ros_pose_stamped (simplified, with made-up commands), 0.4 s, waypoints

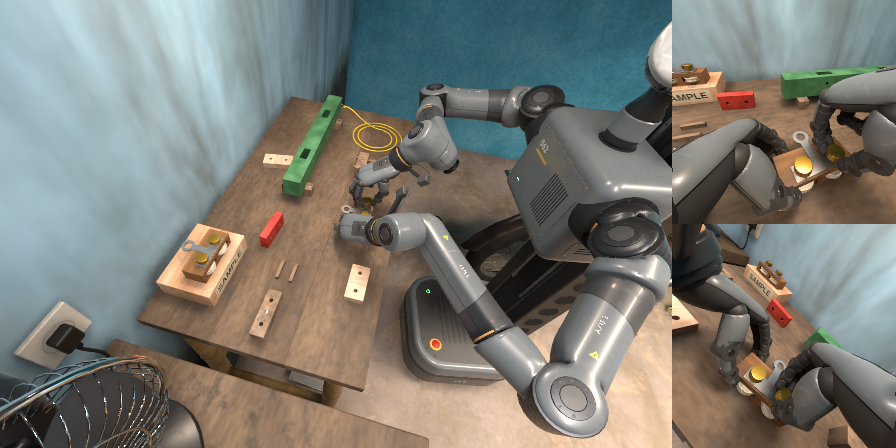R 514 -27 56, -1 0 -100, 100 2 -1, 16, tips 17 32 123, 25 62 125, 6 67 125, -13 41 64. L 534 40 29, -21 -54 -82, -98 16 14, 43, tips 17 -17 123, 26 -76 125, 6 -77 125, -14 -43 56. Base. Camera 608 555 674, -1 -62 -78, -100 -6 6
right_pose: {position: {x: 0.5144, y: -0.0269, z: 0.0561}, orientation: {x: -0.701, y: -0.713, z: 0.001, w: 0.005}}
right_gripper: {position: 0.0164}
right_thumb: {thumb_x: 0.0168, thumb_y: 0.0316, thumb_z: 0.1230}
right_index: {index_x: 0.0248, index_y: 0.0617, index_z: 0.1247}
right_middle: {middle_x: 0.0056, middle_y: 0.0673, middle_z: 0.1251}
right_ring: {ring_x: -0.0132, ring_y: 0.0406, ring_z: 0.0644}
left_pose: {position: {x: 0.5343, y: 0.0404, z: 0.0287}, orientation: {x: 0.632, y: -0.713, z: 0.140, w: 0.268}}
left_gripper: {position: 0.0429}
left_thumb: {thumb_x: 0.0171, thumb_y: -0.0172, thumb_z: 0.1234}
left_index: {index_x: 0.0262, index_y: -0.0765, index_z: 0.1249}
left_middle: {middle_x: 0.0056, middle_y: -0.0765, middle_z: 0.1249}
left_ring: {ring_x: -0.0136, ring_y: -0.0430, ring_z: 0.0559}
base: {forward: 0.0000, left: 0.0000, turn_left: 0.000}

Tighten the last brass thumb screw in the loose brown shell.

right_pose: {position: {x: 0.5134, y: -0.0281, z: 0.0560}, orientation: {x: -0.396, y: -0.918, z: 0.005, w: 0.006}}
right_gripper: {position: 0.0236}
right_thumb: {thumb_x: 0.0159, thumb_y: 0.0271, thumb_z: 0.1230}
right_index: {index_x: 0.0250, index_y: 0.0651, index_z: 0.1248}
right_middle: {middle_x: 0.0056, middle_y: 0.0707, middle_z: 0.1249}
right_ring: {ring_x: -0.0132, ring_y: 0.0406, ring_z: 0.0648}
left_pose: {position: {x: 0.5348, y: 0.0414, z: 0.0284}, orientation: {x: 0.634, y: -0.712, z: 0.139, w: 0.267}}
left_gripper: {position: 0.0279}
left_thumb: {thumb_x: 0.0195, thumb_y: -0.0439, thumb_z: 0.1167}
left_index: {index_x: 0.0262, index_y: -0.0635, index_z: 0.1220}
left_middle: {middle_x: 0.0046, middle_y: -0.0626, middle_z: 0.1211}
left_ring: {ring_x: -0.0135, ring_y: -0.0430, ring_z: 0.0559}
